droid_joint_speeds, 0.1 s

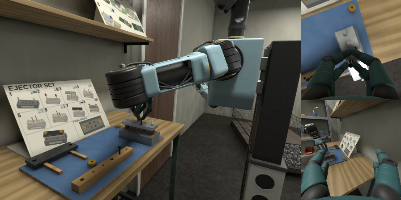R joints 11 30 32 100 -71 92 -147, 473 -320 1157, 46 89 -7, 89 -46 2, 112, tips 19 -66 131, 19 66 131, -19 66 131, -19 -66 131. L joints 65 51 -74 131 -117 89 -33, 405 122 992, 27 -9 -96, -34 -94 0, 0, tips 19 8 131, 19 -5 131, -19 -12 132, -19 12 132. Torso joints 755. Base. Camera 5 774 1226, 46 -87 -20, -88 -47 4

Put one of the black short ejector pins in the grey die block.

[0.00, 0.00, 0.00, 0.00, 0.00, 0.00, 0.00, 0.00, 0.000, 0.000, 0.000, 0.000, 0.000, 0.000, 0.000, 0.000, 0.000, 0.000, 0.000, 0.000, -0.03, 0.00, -0.03, -0.02, -0.05, -0.03, -0.01, 1.00, 0.000, 0.000, 0.000, 0.000, 0.000, 0.000, 0.000, 0.000, 0.000, 0.000, 0.000, 0.000, 0.000, 0.000, 0.000, 0.00]
